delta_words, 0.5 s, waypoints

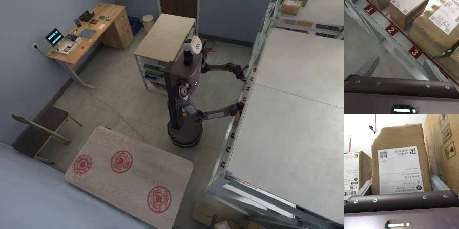R 570 1377 658, 52 82 -25, -44 0 -90, 108. L 613 1358 1123, 56 81 15, 26 0 -97, 108. Base. Camera 1748, -7 87 48, 100 8 0

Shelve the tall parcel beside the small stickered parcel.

R right 68 down 16 near 32 tipaway 0 close 10 L right 0 B500500500
